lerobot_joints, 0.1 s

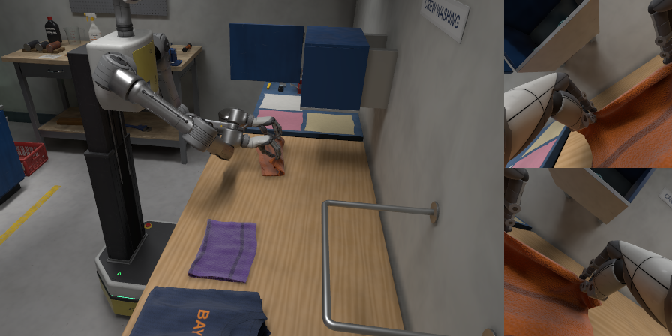R joints 59 18 -104 80 -21 -76 123, 678 62 882, 63 5 -78, 77 7 63, 2, tips 16 37 134, 26 55 136, 1 56 138, -11 51 131. L joints 3 12 -16 94 -38 -26 52, 665 253 883, 63 3 -78, -78 -4 -63, 0, tips 16 -38 134, 25 -52 135, 6 -54 135, -11 -51 131. Torso joints 825. Base. Camera 802 -1524 1749, -13 85 -51, 99 15 1
{"right_j1.pos": 59.5, "right_j2.pos": 17.8, "right_j3.pos": -104.5, "right_j4.pos": 79.8, "right_j5.pos": -21.0, "right_j6.pos": -76.1, "right_j7.pos": 123.3, "right_grip.pos": 2, "right_thumb_x.pos": 16.4, "right_thumb_y.pos": 37.1, "right_thumb_z.pos": 133.8, "right_index_x.pos": 25.5, "right_index_y.pos": 55.2, "right_index_z.pos": 136.1, "right_middle_x.pos": 1.4, "right_middle_y.pos": 55.8, "right_middle_z.pos": 137.5, "right_ring_x.pos": -11.5, "right_ring_y.pos": 50.6, "right_ring_z.pos": 131.4, "left_j1.pos": 2.9, "left_j2.pos": 12.1, "left_j3.pos": -16.2, "left_j4.pos": 93.8, "left_j5.pos": -37.6, "left_j6.pos": -26.2, "left_j7.pos": 51.9, "left_grip.pos": 0, "left_thumb_x.pos": 16.4, "left_thumb_y.pos": -37.8, "left_thumb_z.pos": 134.3, "left_index_x.pos": 25.3, "left_index_y.pos": -52.1, "left_index_z.pos": 135.1, "left_middle_x.pos": 6.0, "left_middle_y.pos": -53.7, "left_middle_z.pos": 135.5, "left_ring_x.pos": -11.1, "left_ring_y.pos": -51.0, "left_ring_z.pos": 131.1, "t1.pos": 825.0, "forward.pos": 0.0, "left.pos": 0.0, "turn_left.pos": 0.0}

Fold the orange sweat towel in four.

{"right_j1.pos": 59.9, "right_j2.pos": 17.3, "right_j3.pos": -103.7, "right_j4.pos": 77.1, "right_j5.pos": -17.7, "right_j6.pos": -71.9, "right_j7.pos": 122.4, "right_grip.pos": 0, "right_thumb_x.pos": 20.3, "right_thumb_y.pos": 71.4, "right_thumb_z.pos": 118.8, "right_index_x.pos": 18.6, "right_index_y.pos": 32.2, "right_index_z.pos": 125.0, "right_middle_x.pos": 5.8, "right_middle_y.pos": 41.2, "right_middle_z.pos": 129.5, "right_ring_x.pos": -11.4, "right_ring_y.pos": 51.7, "right_ring_z.pos": 131.8, "left_j1.pos": 5.6, "left_j2.pos": 14.0, "left_j3.pos": -18.1, "left_j4.pos": 91.7, "left_j5.pos": -32.9, "left_j6.pos": -29.4, "left_j7.pos": 51.0, "left_grip.pos": 0, "left_thumb_x.pos": 20.9, "left_thumb_y.pos": -72.6, "left_thumb_z.pos": 117.9, "left_index_x.pos": 19.1, "left_index_y.pos": -32.6, "left_index_z.pos": 125.4, "left_middle_x.pos": 5.5, "left_middle_y.pos": -43.0, "left_middle_z.pos": 129.6, "left_ring_x.pos": -11.1, "left_ring_y.pos": -51.8, "left_ring_z.pos": 130.9, "t1.pos": 824.8, "forward.pos": -0.1, "left.pos": 0.0, "turn_left.pos": 0.0}
